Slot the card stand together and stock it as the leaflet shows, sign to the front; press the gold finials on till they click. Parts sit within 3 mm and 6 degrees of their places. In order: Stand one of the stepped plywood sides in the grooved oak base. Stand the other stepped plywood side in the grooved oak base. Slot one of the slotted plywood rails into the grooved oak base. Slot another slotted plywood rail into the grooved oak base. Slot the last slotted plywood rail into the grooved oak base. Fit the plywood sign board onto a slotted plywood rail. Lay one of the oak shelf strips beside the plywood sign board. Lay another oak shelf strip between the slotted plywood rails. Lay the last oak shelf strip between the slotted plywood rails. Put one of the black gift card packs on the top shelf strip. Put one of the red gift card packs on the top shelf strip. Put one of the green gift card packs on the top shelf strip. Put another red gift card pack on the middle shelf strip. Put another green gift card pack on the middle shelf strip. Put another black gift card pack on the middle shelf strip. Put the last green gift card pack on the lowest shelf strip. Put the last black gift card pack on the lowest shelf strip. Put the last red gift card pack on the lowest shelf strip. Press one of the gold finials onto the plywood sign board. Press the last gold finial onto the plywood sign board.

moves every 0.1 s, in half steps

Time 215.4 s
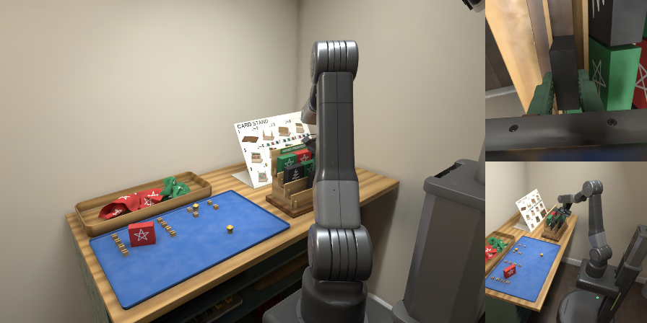C521 R570623526491599513447485583026e553513444

R499510497
hold
hold
hold
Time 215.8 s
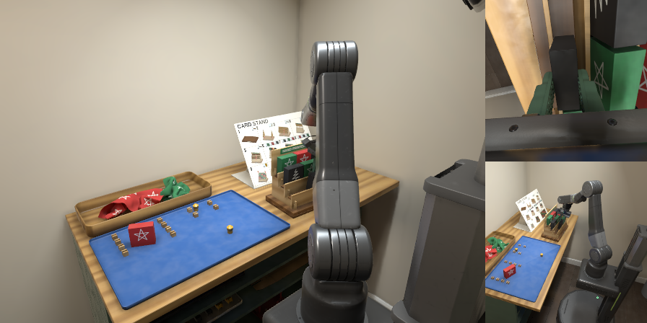C521 R570623526491599513447484583026e553514444

hold
R499500497500500500510
R499500497500500500505
hold
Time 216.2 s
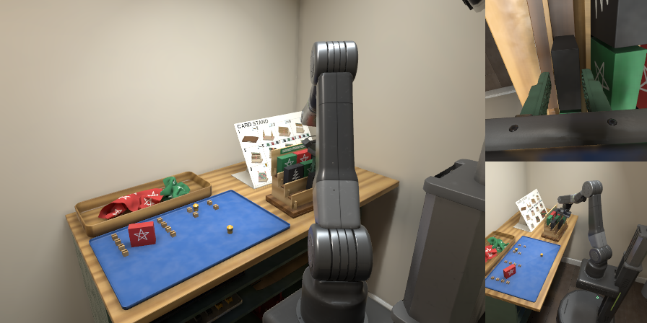C521 R570624526491599513447485583036e553514444

hold
hold
hold
hold
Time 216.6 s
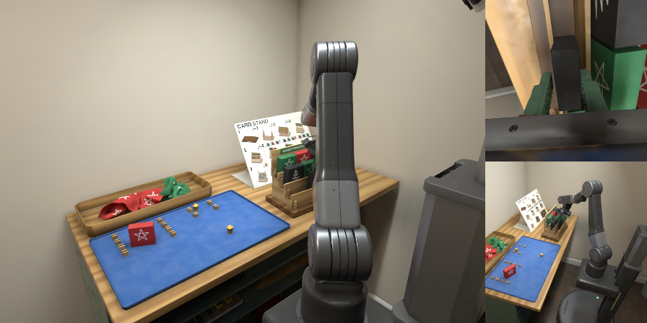C521 R570624526491599513447485583031e553514444

hold
R499488497
R501472496
R496452492
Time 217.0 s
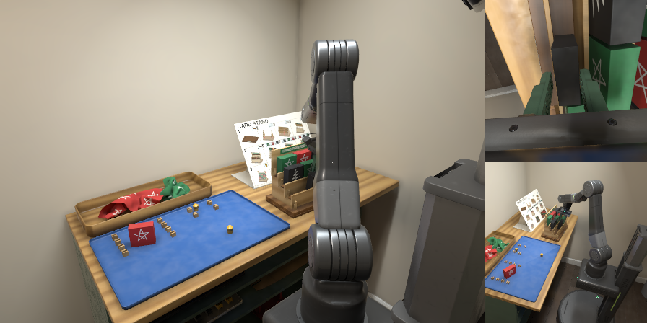C521 R570620526491599513447485583031e553513443

R483436486
R452434475500502500500
R413446464498506499500
R387466454497508498500
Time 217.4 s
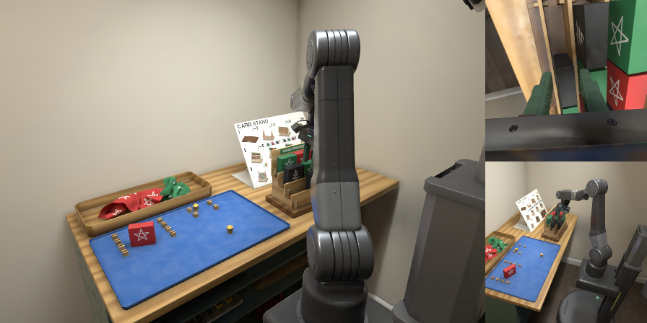C521 R557608520492599512449485585031e549508433

R376484449497508498500
R374496448497510498500
R373502449496510499500
R373508449496508499500
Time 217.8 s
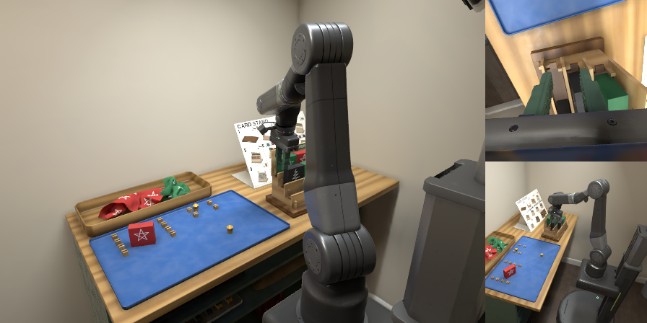C521 R529607509495599510455489589031e541505423

R374514448496508499500
R374518448496508499500
R375518450497508501500
R375522450497508501500
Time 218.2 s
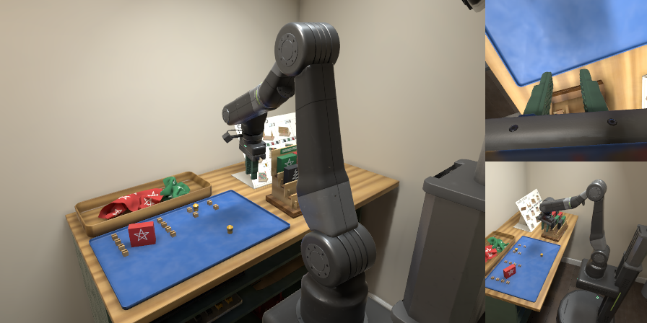C521 R502611498497600508460491591031e533504419

R376522449496508499500
R376522449496510499500
R375524450497510501500
R375526450497508501500
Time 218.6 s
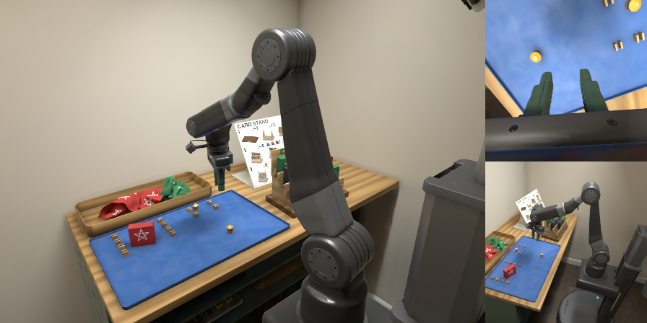C521 R475616487499600506467494594031e521507419

R375524450494508501500
R376524449494508501500
R375524450496508499500
R375524450496508499500
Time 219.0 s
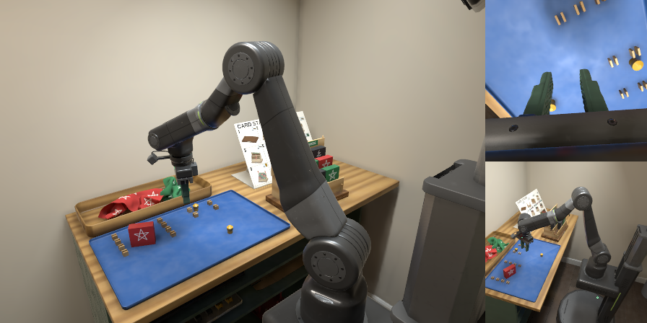C521 R448621477500600503473497596031e506513420

R375524450496508502500
R381522452496508502500
R390520456497508501500
R411518465497506501500
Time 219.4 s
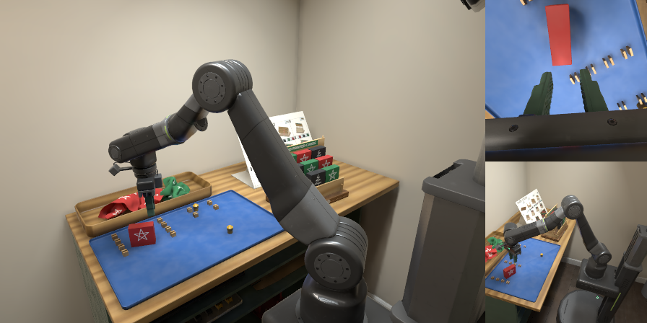C521 R423626466501600501478499598031e490521418

R437512475497504501500
R466506487
R489502495499502502500
hold
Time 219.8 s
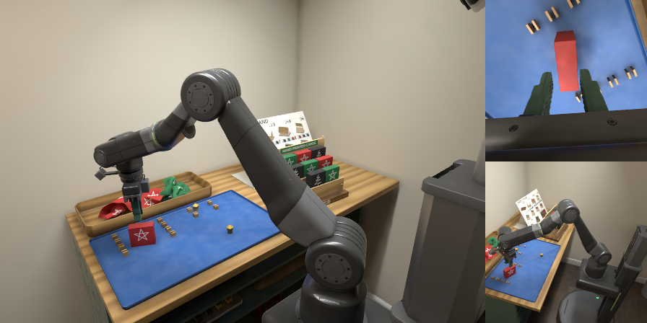C521 R416627464500600500480500598031e484526418

hold
R502498501
R502506501500500500513
R502520501
R504532501
